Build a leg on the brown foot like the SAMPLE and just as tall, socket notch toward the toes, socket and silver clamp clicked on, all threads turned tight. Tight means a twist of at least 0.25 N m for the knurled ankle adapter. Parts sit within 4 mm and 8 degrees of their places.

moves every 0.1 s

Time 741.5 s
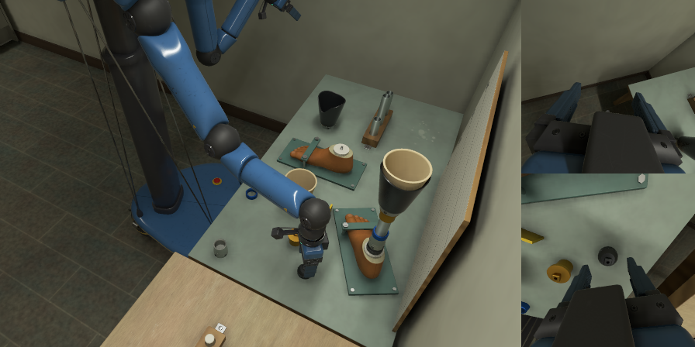C548 R530750387500600500510500401067e472683441 L530693650557571542559500419094e448704590

hold
hold
hold
R499509500
R499519500
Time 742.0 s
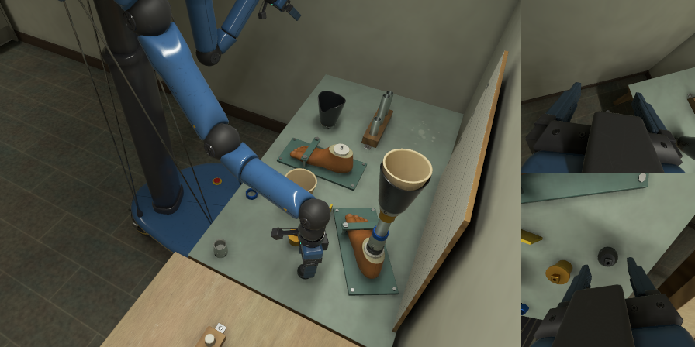C548 R530752387500600500510500401067e472683441 L530693650557571542559500419094e448704590

R500525500
R500525500
R500518500
R500510500
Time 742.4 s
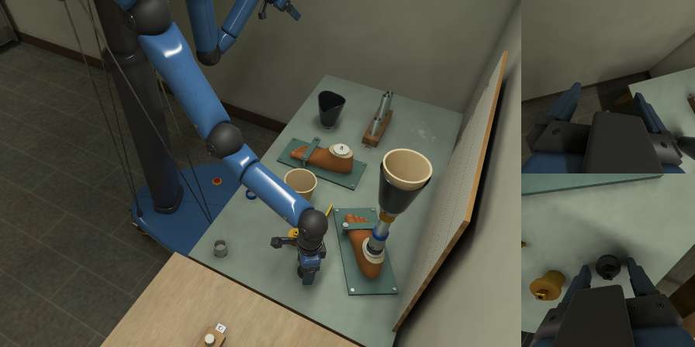C548 R530762387500600500510500401067e474681439 L530693650557571542559500419094e448704590

hold
hold
R500499500500501499460
R500500500500501500460
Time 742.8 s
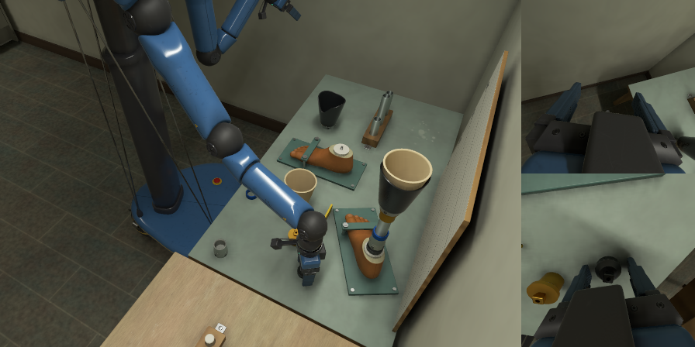C548 R530763387500600500510500400067e474681439 L530693650557571542559500419094e448704590

R500500500500500500460
hold
hold
R500500500500500500460
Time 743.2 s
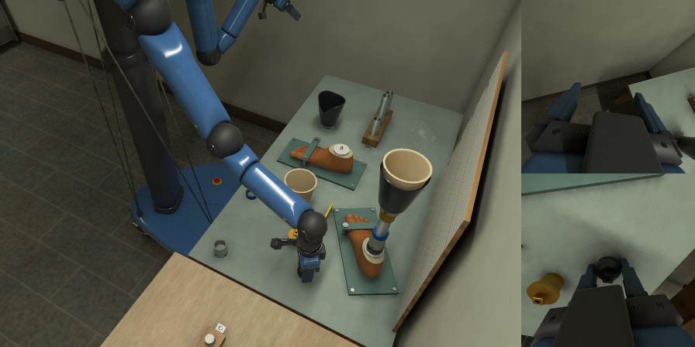C548 R530763387500600500510500400042e474680439 L530693650557571542559500419094e448704590

R500500500500500500490
R499500500500500500490
R500498500500499500490
R501488502500497500500
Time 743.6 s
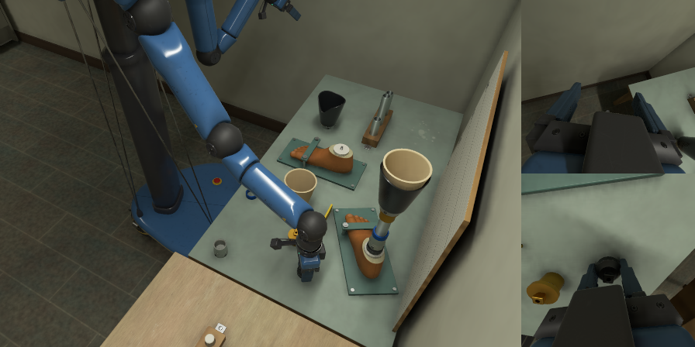C548 R530763387500600500510500401041e474681439 L530693650557571542559500419094e448704590

R503477506500495500500
R510471517500489500500
R517469529500484500500
R522472538500482501500
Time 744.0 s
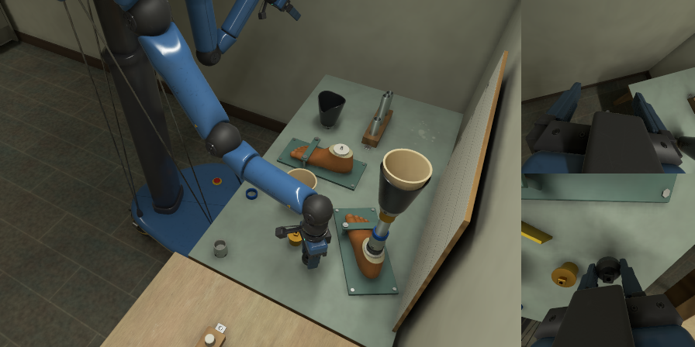C548 R534751394500600500526500403041e473685445 L530693650557571542559500420094e448704590

R524475543500481501500
R524478545500481500500
R523480546500481500500
R522482547501482500500
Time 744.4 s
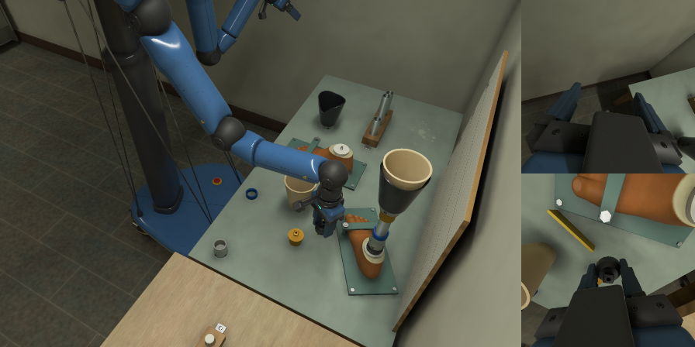C548 R544741414500600499552499415041e476687454 L530693650557571542559500420094e448704590

R522483548501482500500
R521484549500482500500
R520485549500482500500
R518486550501481500500
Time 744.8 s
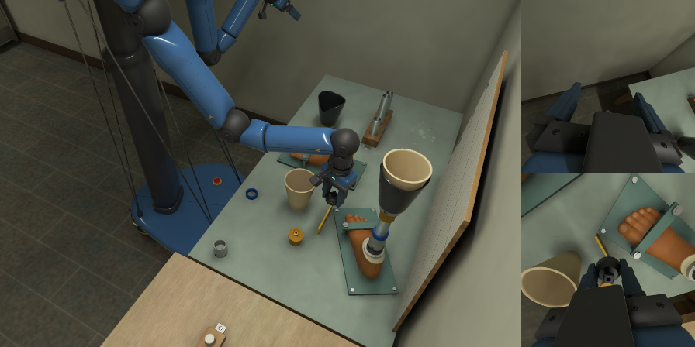C548 R554734435500600499574500432041e479687463 L530693650557571542559500420094e448704590

R518487551501481500500
R517488552500482500500
R516489552500482499500
R514491552501481500500
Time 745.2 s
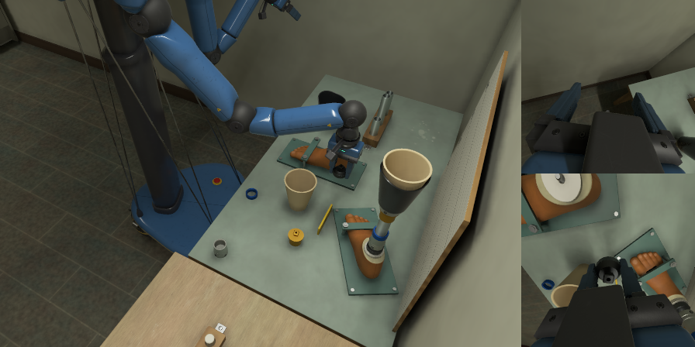C548 R561729458500600499590499456041e484686472 L530693650557571542559500420094e448704590

R513492552501481500500
R512494552500481500500
R510497549500482500500
R507502542501482500500
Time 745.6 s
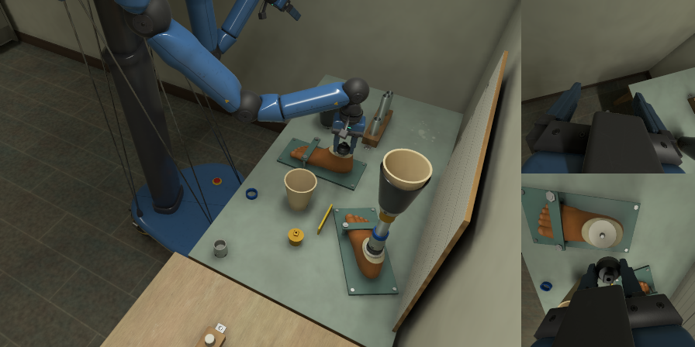C548 R566727480500600499599500483041e488683481 L530693650557571542559500420094e448704590

R505507533501484500500
R503511519500489499500
R501511507500494499500
R500507501
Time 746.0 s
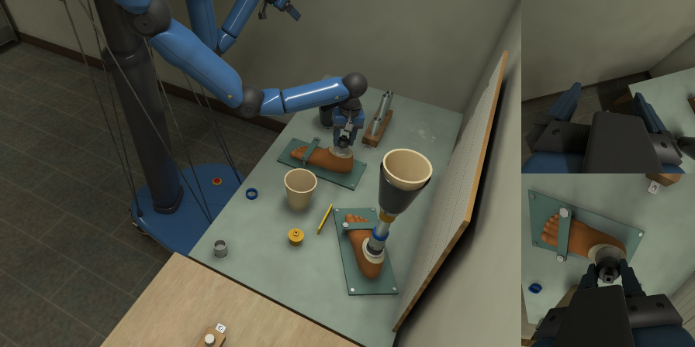C548 R568731490500600500600500501041e488682485 L530693650557571542559500419094e448704590

hold
hold
hold
R499501500
R499503500
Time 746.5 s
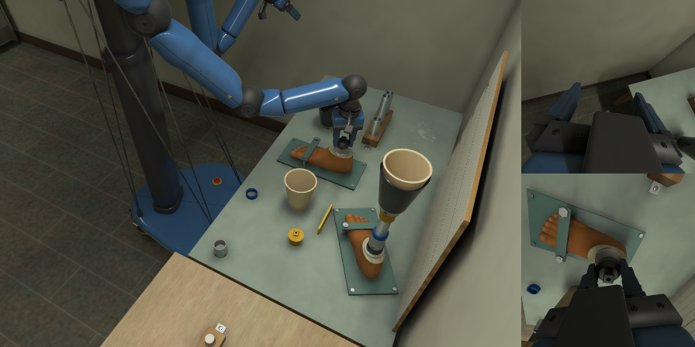C548 R567732490500600500600500501041e488683485 L530693650557571542559500419094e448704590

R500504501
R500504501
R500504500
R500504500
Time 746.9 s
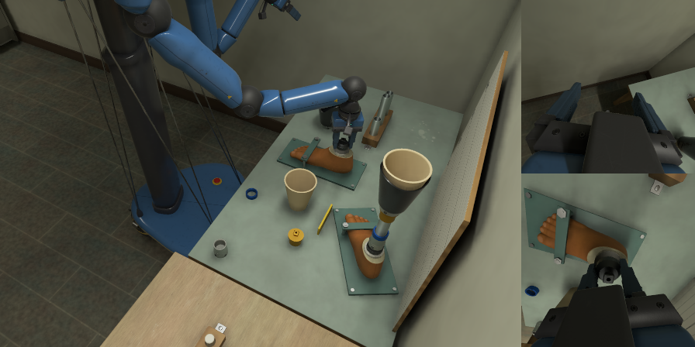C548 R568734490500600500600500501041e488683485 L530693650557571542559500419094e448704590

R500504500
R500504500
R499503500
R499502500
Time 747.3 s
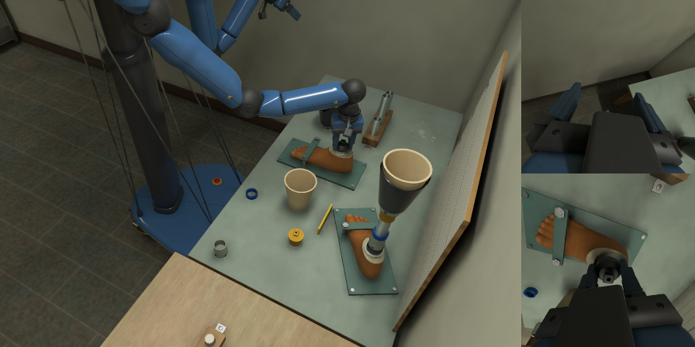C548 R568736490500600500600500501041e488683485 L530693650557571542559500419094e448704590

hold
hold
R499502500500522500500
R499502500500545500500
R499502500500553500500
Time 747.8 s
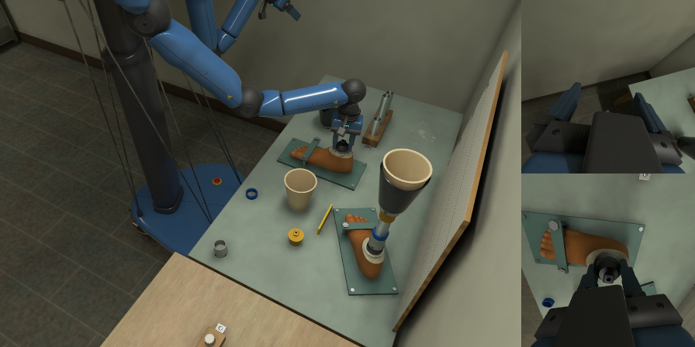C548 R568736490500600500595500469041e488683485 L530693650557571542559500419094e448704590

R499502500500554500500
R499502500501554500500
R499502500501554500500
R499502500500554500500
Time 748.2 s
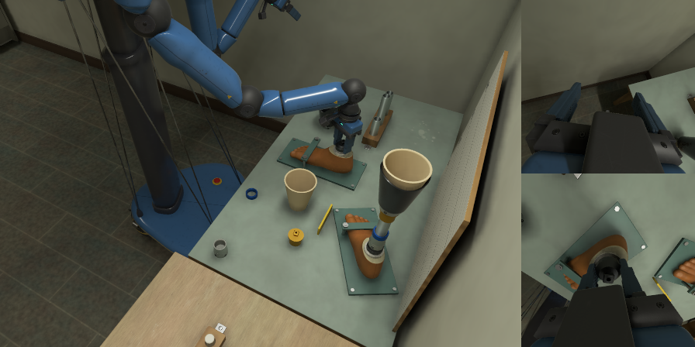C548 R568736490500600500544500410041e488683485 L530693650557571542559500419094e448704590

R499502500500554500500
R499502500501554500500
R499502500501554500500
R499502500501554500500
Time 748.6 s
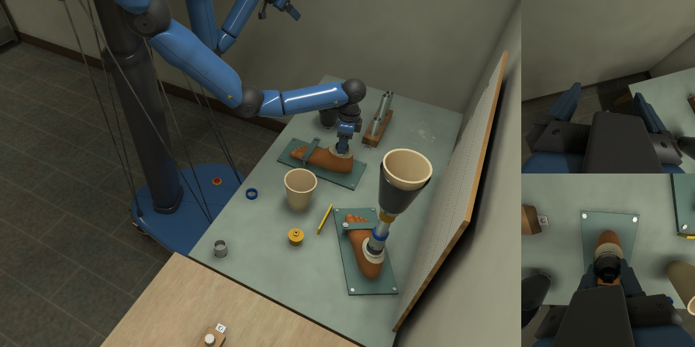C548 R568736490500600500465500406041e488683485 L530693650557571542559500419094e448704590

R499502500501554500500
R499502500501554500500
R499502500501554500500
R499502500501554500500
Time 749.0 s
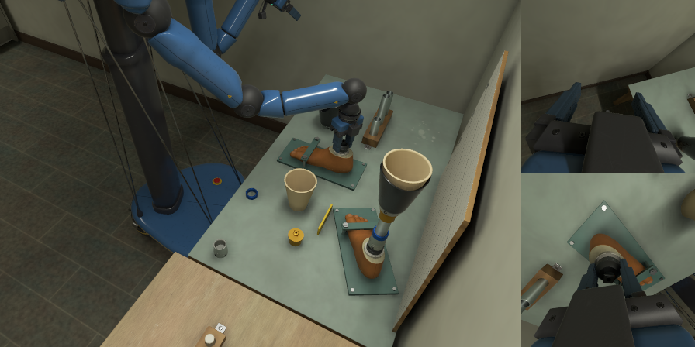C548 R568736490500600499408500460041e488682485 L530693650557571542559500419094e448704590

R499502500501552500500
R499502500501539499500
R499502500500526499500
R499502500500520500500
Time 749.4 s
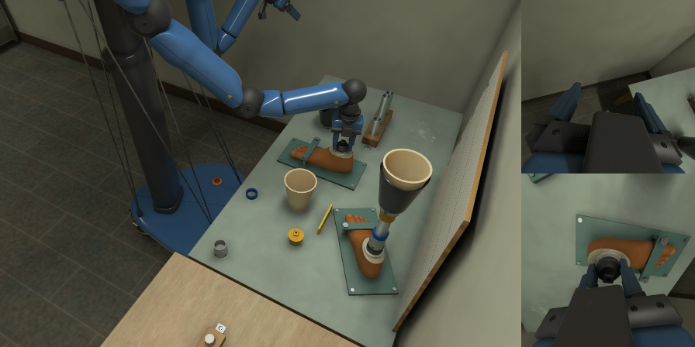C548 R568736490500600500402500518041e488682485 L530693650557571542559500419094e448704590

R499502500500518500500
R499502500500518499500
R499502500500521499500
R499502500500533500500
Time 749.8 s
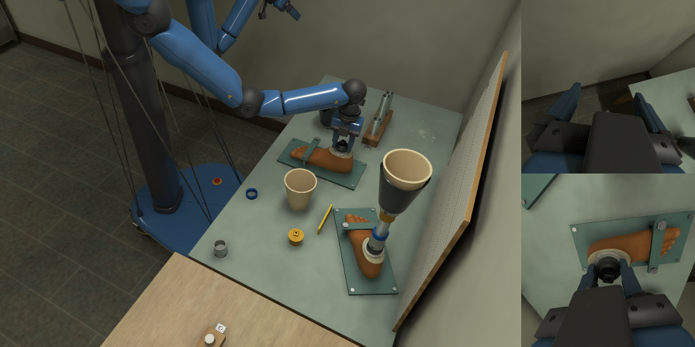C548 R568736490500600500411500545041e488682485 L530693650557571542559500419094e448704590

R499502500500546500500
R499502500500553499500
R499502500500550499500
R499502500500532500500
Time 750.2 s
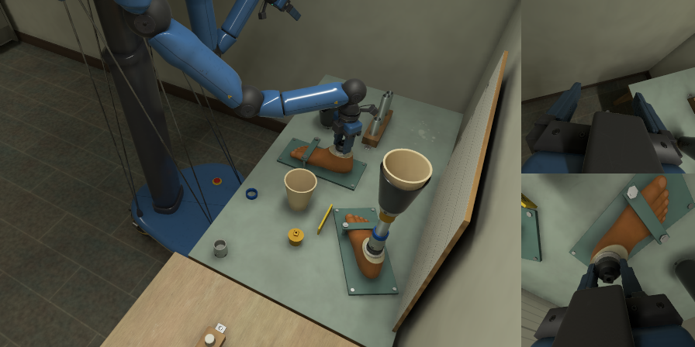C548 R568736490500600500462500593041e488683485 L530693650557571542559500419094e448704590

hold
hold
hold
R500500500
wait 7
R500500500500500500515
hold
hold
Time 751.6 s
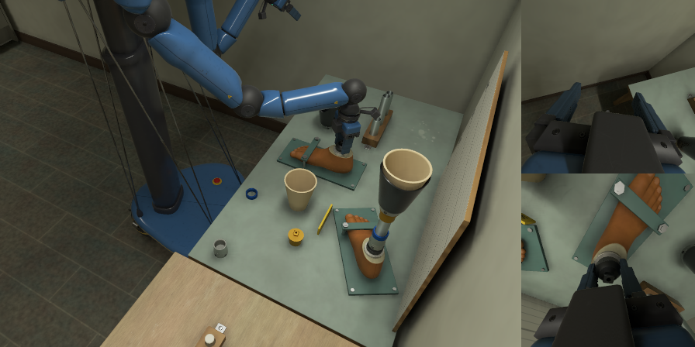C548 R568736490500600500471500596041e488682485 L530693650557571542559500419094e448704590

hold
hold
hold
R500500500500495500500
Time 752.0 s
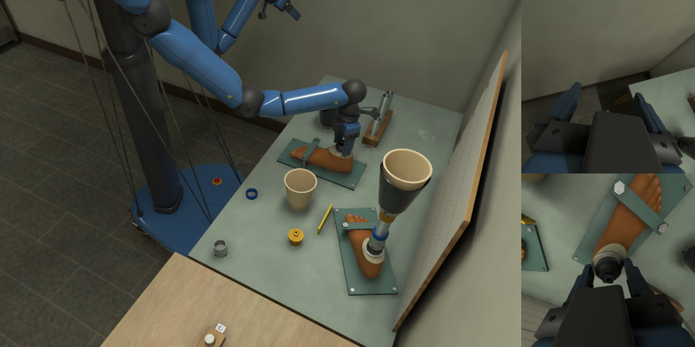C548 R568736490500600500471500596056e488682485 L530693650557571542559500419094e448704590

R499500500500477500500
R499501500500458500500
R500501500500450500500
R500500500500449500500
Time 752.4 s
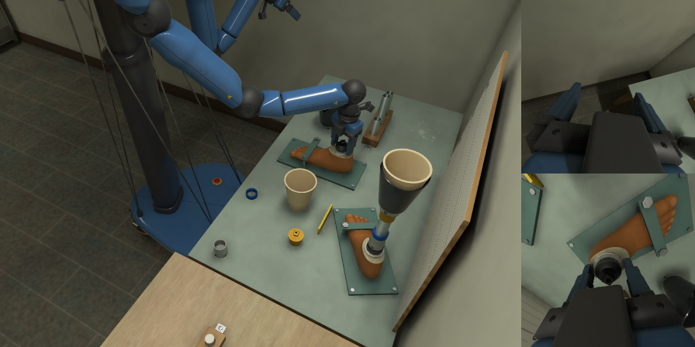C548 R568737490500600500427500568056e488683485 L530693650557571542559500419094e448704590

R500500500500449500500
R499500500500449500500
R500499500500448500500
R500499500500448500500
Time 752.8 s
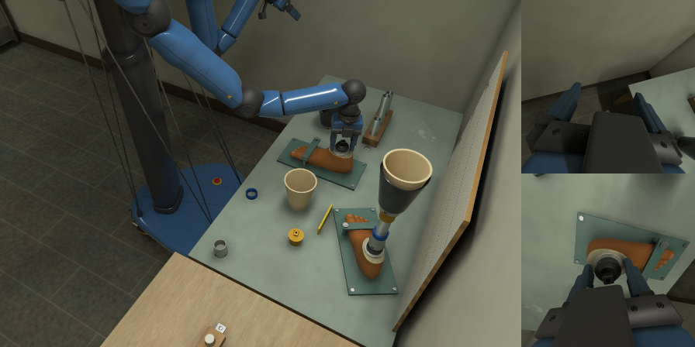C548 R568737490500600500400500497056e488683485 L530693650557571542559500419094e448704590

R500500500500449500500
R499500500500449500500
R499499500500448500500
R500499500500449500500
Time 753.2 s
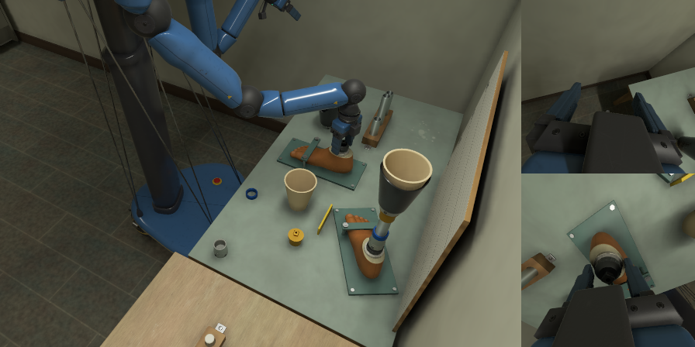C548 R567736490500600500431500428056e488683485 L530693650557571542559500419094e448704590

R500500500500449500500
R500500500500449500500
R500499500500448500500
R500499500500448500500
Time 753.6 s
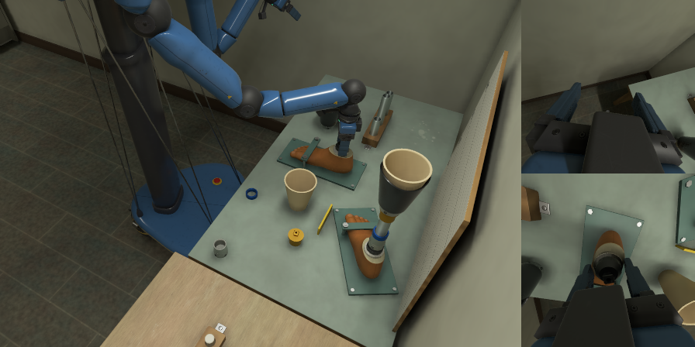C548 R567736490500600500502500400056e488683485 L530693650557571542559500419094e448704590

R500499500500449500500
R500500500500449500500
R500500500500449500500
R500500500500449500500
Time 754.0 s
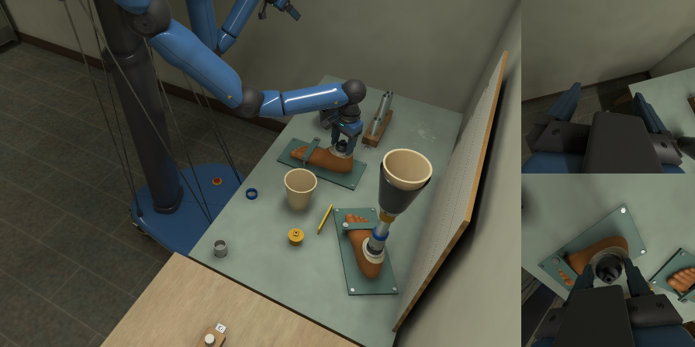C548 R568736490500600500571500430056e488683485 L530693650557571542559500419094e448704590

R500499500500449500500
R499499500500448500500
R499499500500448499500
R500500500500449499500
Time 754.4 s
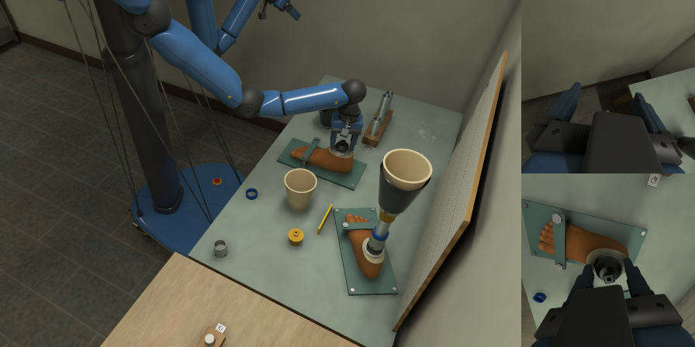C548 R567736490500600500600500500056e488683485 L530693650557571542559500419094e448704590

R500500500499449500500
R500499500499449500500
R500499500500449500500
R500500500500448500500
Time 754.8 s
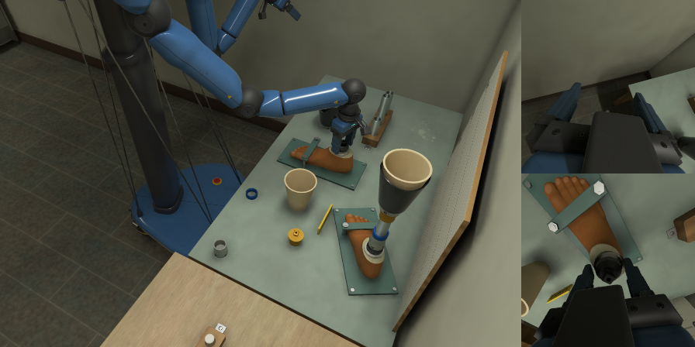C548 R568736490500600500571500570056e488683485 L530693650557571542559500419094e448704590

R500500500500448500500
R500499500500454500500
R500499500500473500500
R500500500500491500500
